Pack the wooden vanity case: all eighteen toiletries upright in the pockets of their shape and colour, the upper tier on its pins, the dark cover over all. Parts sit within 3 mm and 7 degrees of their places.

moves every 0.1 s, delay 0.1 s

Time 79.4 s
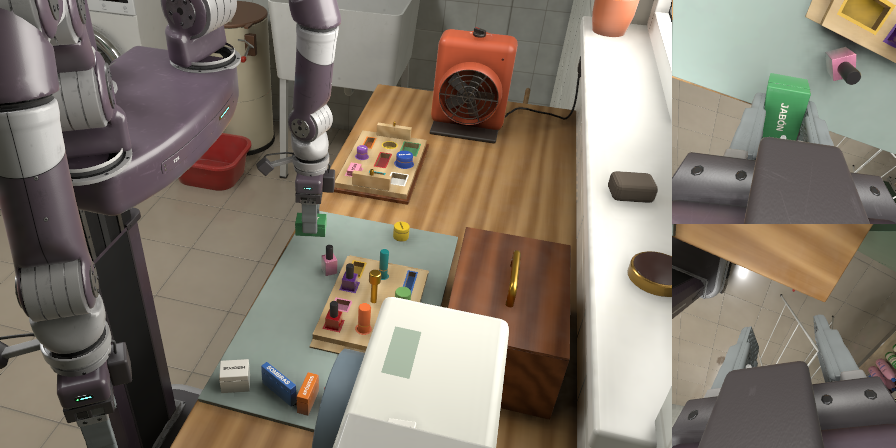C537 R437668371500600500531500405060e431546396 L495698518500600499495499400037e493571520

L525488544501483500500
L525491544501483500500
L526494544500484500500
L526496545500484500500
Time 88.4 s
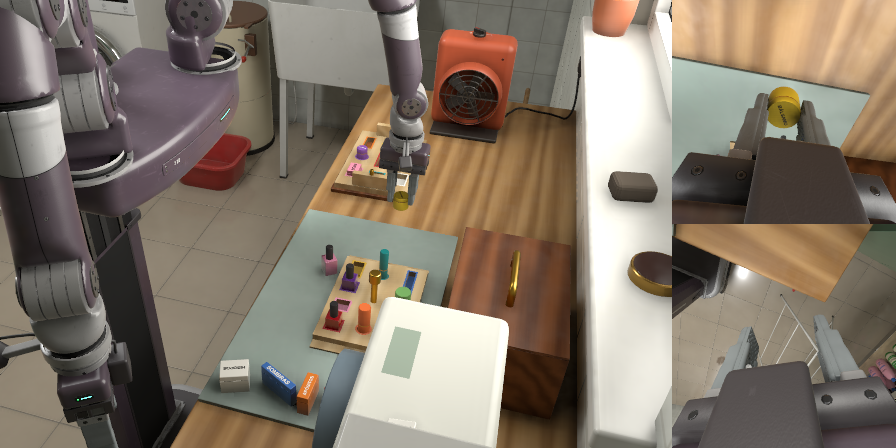C537 R437668371500600500531500405060e431546396 L541698542500600500596499472033e518576541

L499490552
L499493552
L499495551
L499496551
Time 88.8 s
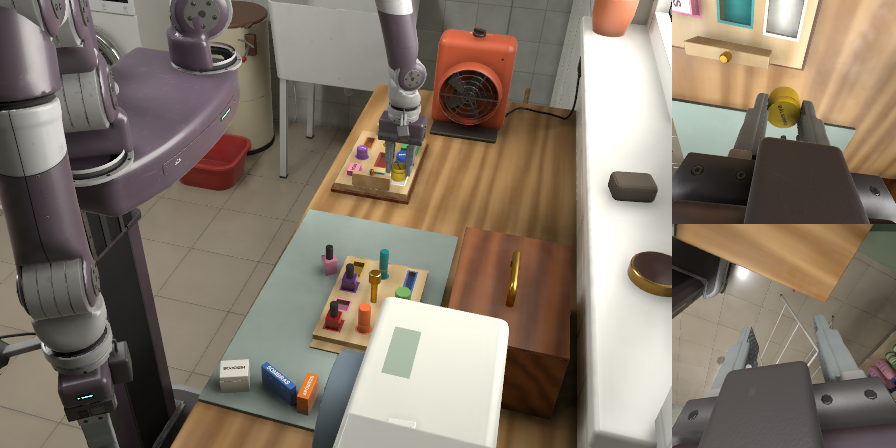C537 R437668371500600500531500405060e431546396 L541694564500600499596500472033e515573556

L499496552
L499496552
L499497552
L499498551
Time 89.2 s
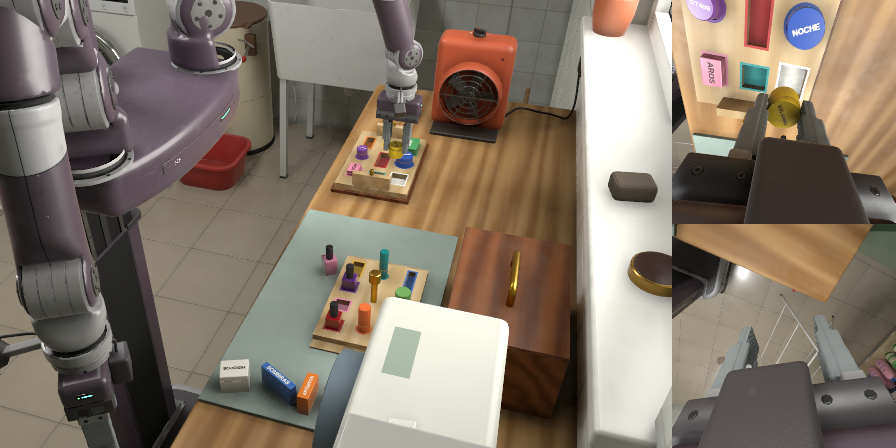C537 R437668371500600500531500405060e431546396 L541693585500600499596500472033e512574571

L499499552
L499502552
L499506550
L499512546
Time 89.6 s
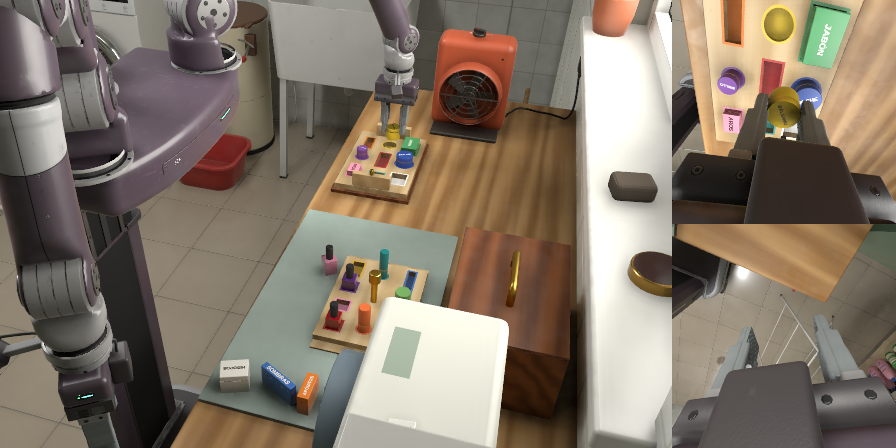C537 R437668371500600500531500405060e431546396 L541694607500600499596500472033e507579583

L499518538
L499520525
L499518512
L499511504
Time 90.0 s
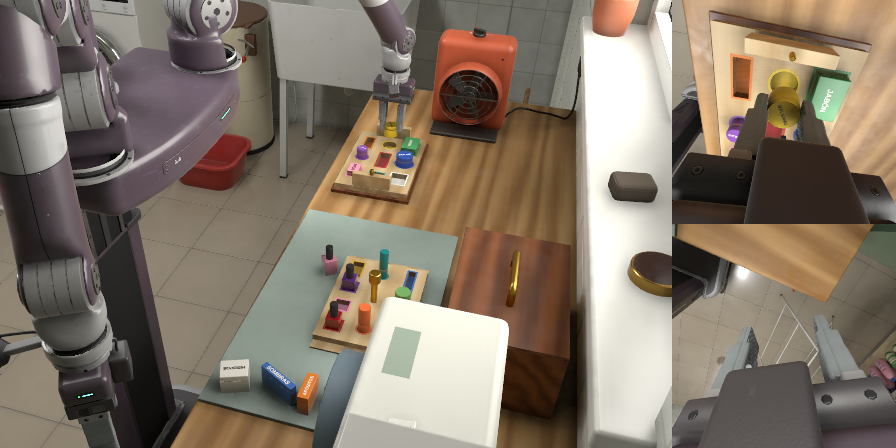C537 R437668371500600500531500405060e431546396 L541701621500600500596500472033e505591591

hold
hold
L499499500
L499501500
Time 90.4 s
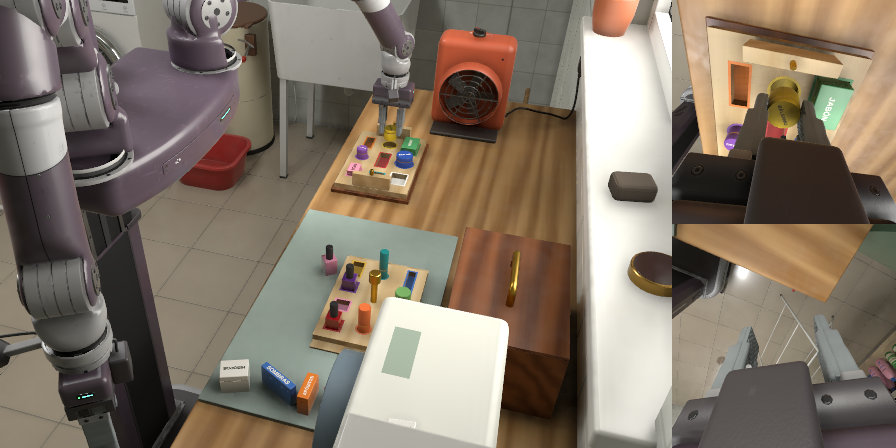C537 R437668371500600500531500405060e431546396 L541703622500600500596500472033e505594592

L499507500
L499512500
L499513500
L499512500
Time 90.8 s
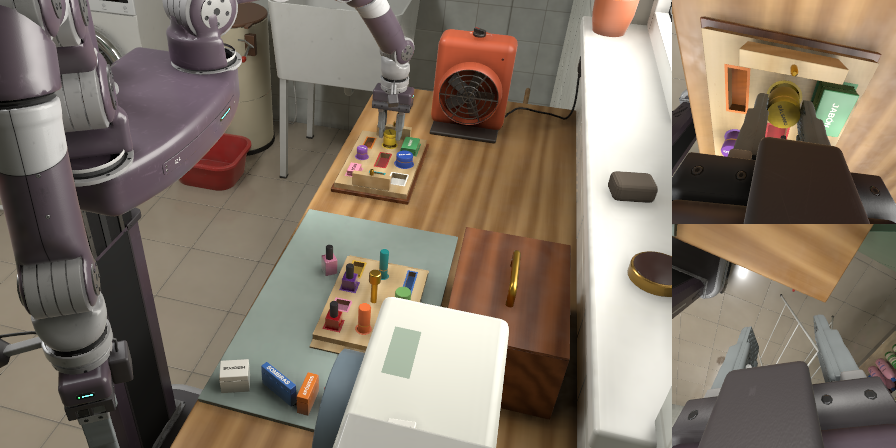C537 R437668371500600500531500405060e431546396 L541707621500600500596500472033e505598592

L499511500
L499508500
L499504500
hold
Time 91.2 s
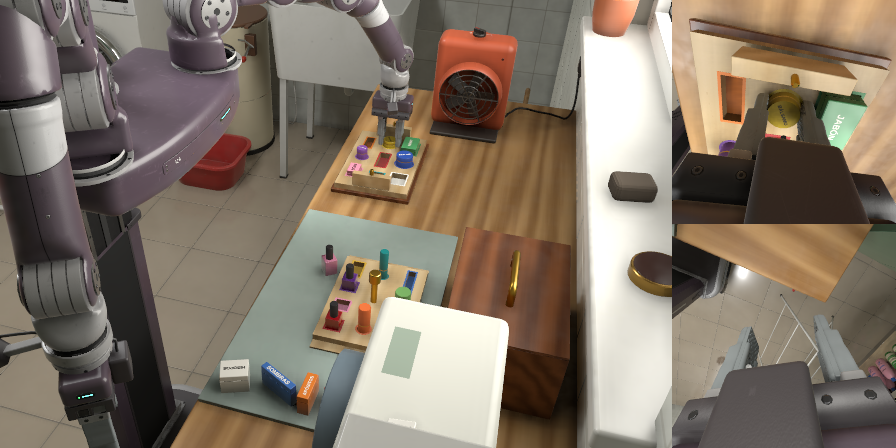C537 R437668371500600500531500405060e431546396 L541712622500600500596500472033e505603592

hold
L499500500500500500510
hold
hold
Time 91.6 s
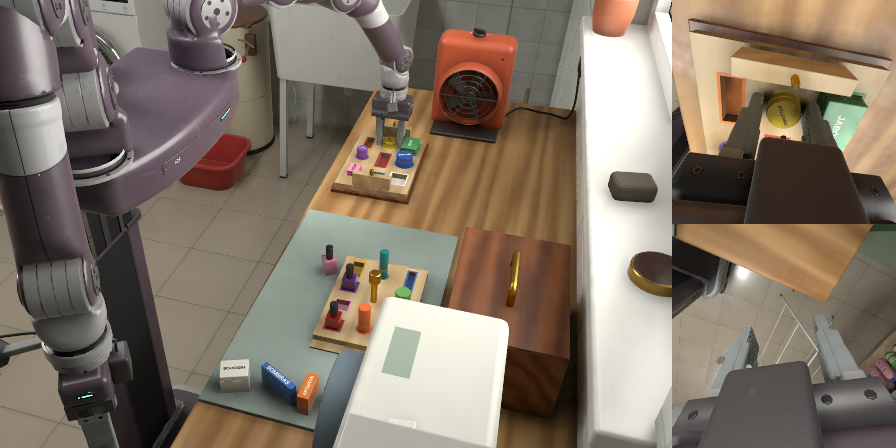C537 R437668371500600500531500405060e431546396 L541712622500600500596500472043e505603592

hold
R503501502500502499500 L499493499
R512503506500505499500 L498483499500501500500
R523506510500509500500 L496479498500505500500
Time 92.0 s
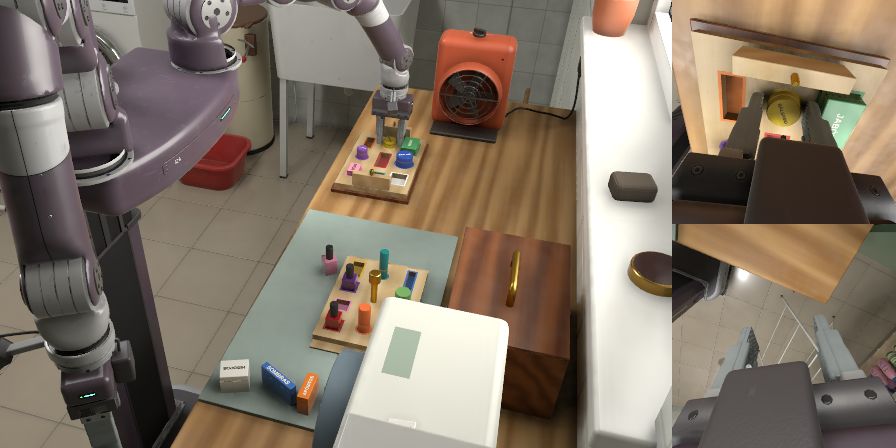C537 R438668372500600500529500404060e432547396 L541710621500600500596500472043e505602592

R533509515500513500500 L495481497500511500500
R539512519500516500500 L494485495499516500500
R542513522500518500500 L493486494499519500500
R543513524500519499466 L491486494500519500500
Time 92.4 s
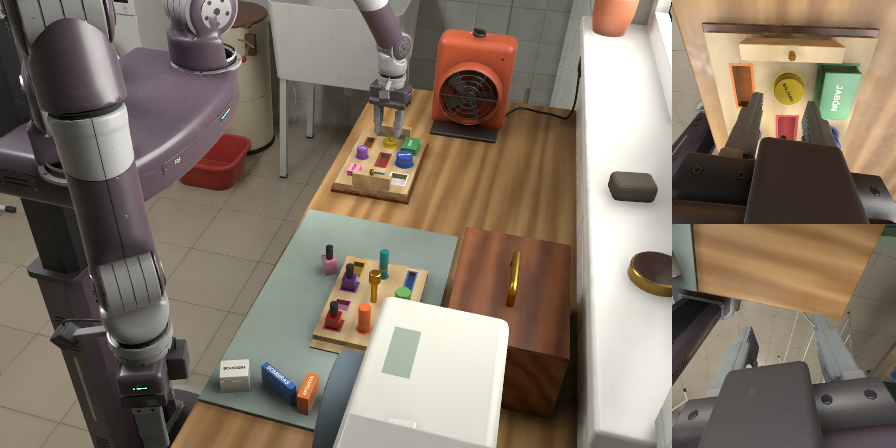C537 R453673379499600500508500400060e442549398 L539703620500600500589500454043e504593592

R542514528500519499500 L490486493500519500500
R539515530500518499500 L489486493499519500500
R535516533500518499500 L489486492499519501500
R531517537500519499500 L489486492500519500500
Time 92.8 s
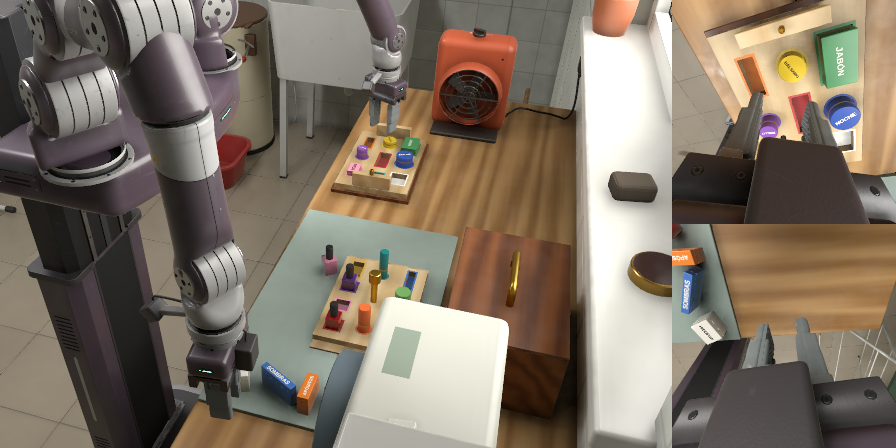C537 R471679390499600499480499402026e458555404 L535697617501600500572500431043e503584591

R525519540501519498500 L489488492500518500500
R518520543501518498500 L489488492500518500517
R511521545500518499500 L488488491499519501500
R507522543500518500500 L488487491499519501500
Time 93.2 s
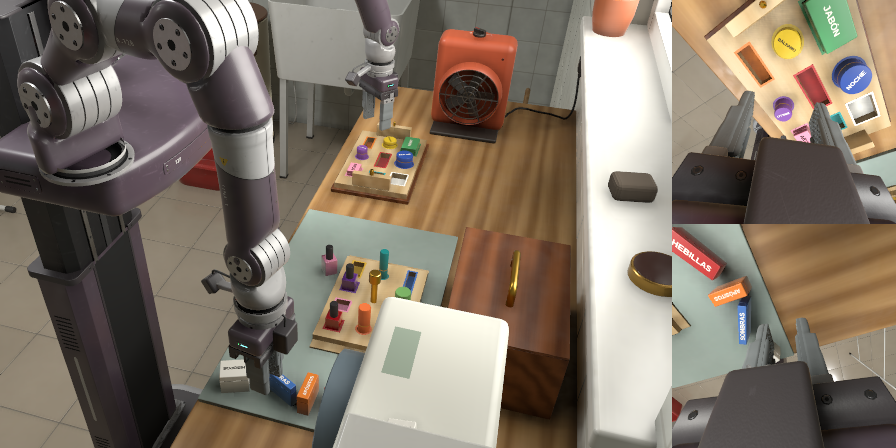C537 R482688408500600500454500411026e471561414 L531692614501600500550500413060e501577590

R504524538500517500500 L488488491500519500500
R503524529500514499500 L488488491500519500500
R500521517501511499500 L488488491500519500500
R499514507501507499500 L488488490499518500500
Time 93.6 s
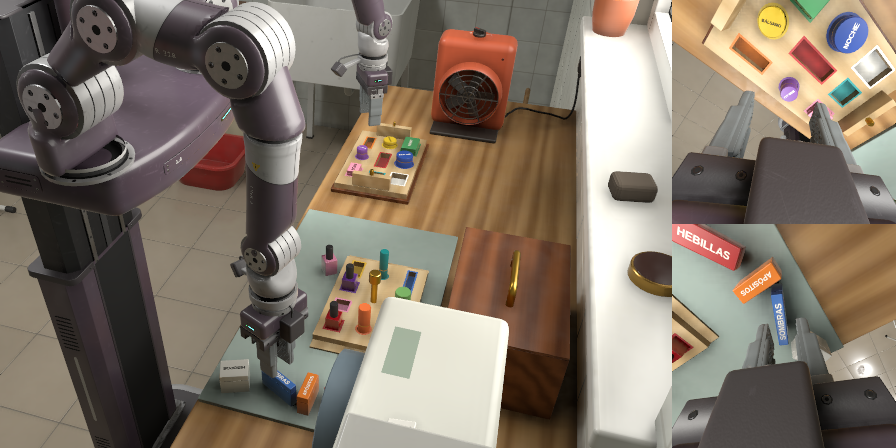C537 R484699423499600499435499424026e480571425 L526687610500600500522500403060e499570588

Re479508509 L488488490499518500500
Re480503508 L488489490500519501500
Re480502508 L488489491500519501500
R499500500 L488489492500519500500
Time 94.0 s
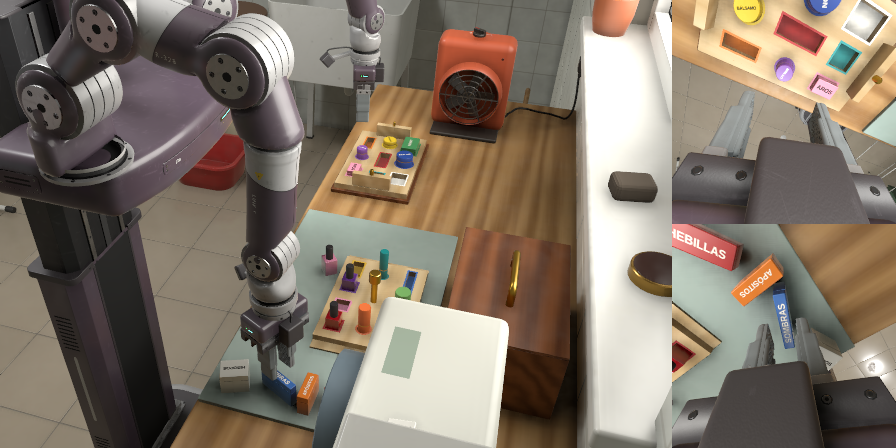C537 R484701424500600500432500427026e479575427 L521683606500600500494500400060e497564586

Re480503508 L488489492500519500500
Re480503508 L488489491500519500500
Re480502508 L488488490500518500500
Re480502508 L488488490499518500500
